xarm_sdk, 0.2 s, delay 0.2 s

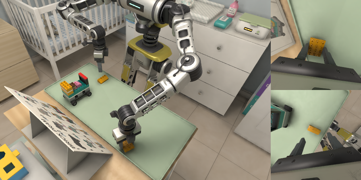R 300 -70 113, 0 0 -100, -72 -69 0, 75. L 501 360 28, 0 0 -100, -96 27 0, 47. Base. Camera 789 657 787, -52 -48 -71, -71 71 4
right.set_servo_cartesian([300.0, -70.1, 113.0, -180.0, 0.0, -46.1])
right.set_gripper_position(581)
left.set_servo_cartesian([501.2, 359.8, 28.2, 180.0, -0.1, -105.7])
left.set_gripper_position(362)
base.move(0.0, 0.0, 0.0)

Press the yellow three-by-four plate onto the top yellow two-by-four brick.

right.set_servo_cartesian([299.8, -69.9, 113.1, -179.9, 0.0, -46.1])
left.set_servo_cartesian([505.0, 294.6, 71.2, 180.1, -0.1, -102.5])
left.set_gripper_position(284)
base.move(-0.1, 0.1, 0.0)
